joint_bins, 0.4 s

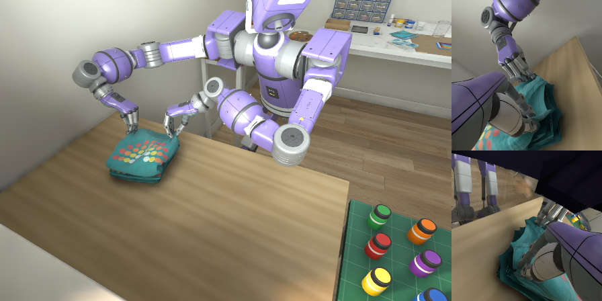R joints 108 57 -63 72 118 -98 -102, 529 -297 850, 13 12 -98, -45 89 5, 0, tips 13 46 124, 23 56 127, 3 44 123, -13 46 122. L joints 106 14 -82 121 26 -73 48, 457 -156 852, 34 -13 -93, -55 78 -31, 0, tips 16 -36 125, 22 -50 126, 9 -51 127, -13 -47 122. Torso joints 283. Base. Camera 897 420 1404, -58 -45 -67, -61 79 -1

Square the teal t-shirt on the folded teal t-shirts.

128 128 128 127 128 128 127 0 126 114 136 129 138 133 127 134 130 128 134 128 128 129 128 129 128 128 128 0 127 142 136 129 116 134 127 120 131 128 122 128 128 128 128 128
